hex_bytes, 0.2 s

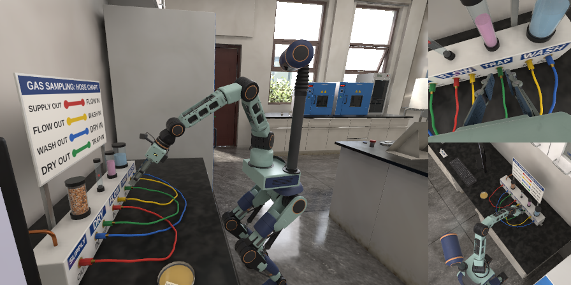R -329 367 786, -61 78 -10, -16 0 99, 32. Base. Camera 456, 0 25 97, 100 -2 0

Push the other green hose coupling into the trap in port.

8817FC613800800800C3B800800800
